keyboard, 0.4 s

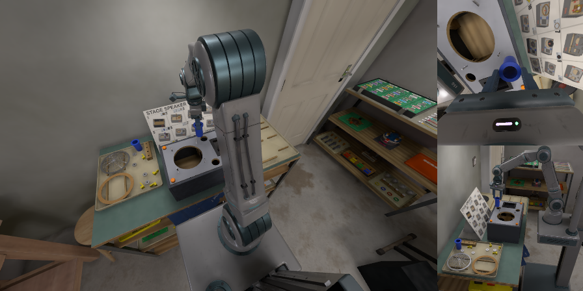R -100 475 535, 0 100 0, -14 0 99, 48. Base. Camera 1599, 0 77 64, 100 0 0

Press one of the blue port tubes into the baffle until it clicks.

> d14 f16 w1 x10
